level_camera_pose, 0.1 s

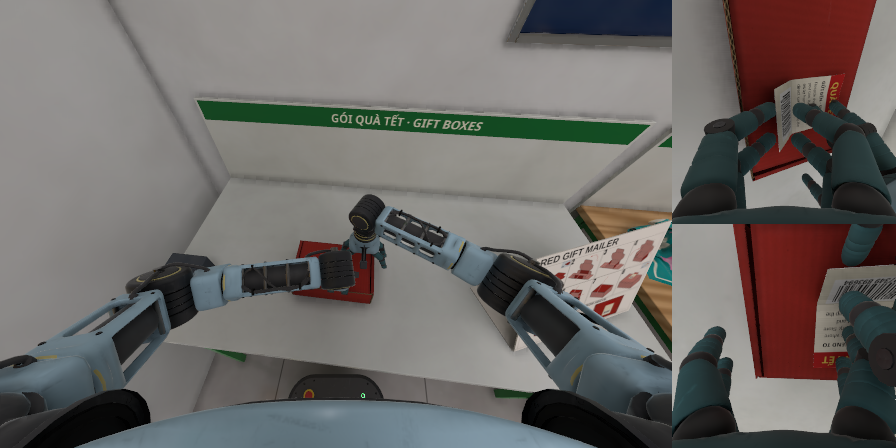R 82 616 346, 5 100 2, -99 4 11, 112, tips 19 -66 131, 19 66 131, -19 66 131, -19 -66 131. L 10 602 283, 4 92 39, 10 -39 91, 14, tips 19 16 131, 19 -15 131, -19 -16 131, -19 16 131. Base. Head 0 52. Camera 710, 0 79 62, 100 0 0
R521654336505600502401504511112t500500500i500500500m500500500r500500500 L503650321504592539510461591014t500500500i500500500m500500500r500500500 B500500500 E500500

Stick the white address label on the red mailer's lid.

R521656336509600501401509511112i500498502m500495502r500499500 L502650320503595530511470595015r500499500 E499500
